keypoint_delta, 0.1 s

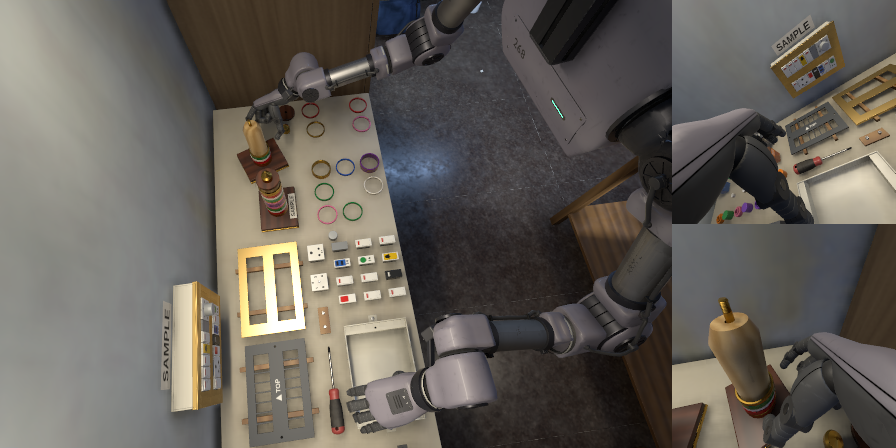R -213 966 662, -13 82 -56, -93 9 35, 44, tips 15 7 122, 24 87 123, 5 44 68, -12 41 60, -27 39 55. L 85 804 -31, 0 100 0, 95 0 30, 96, tips 15 12 123, 26 -105 124, 5 -106 125, -16 -106 122, -40 -102 103. Base. Camera 1062, 0 93 36, 100 0 0

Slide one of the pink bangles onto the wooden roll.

R548505521494503499490504512t500499501i501501501m500499505r500499505l500499504 L501500500500500500500501500
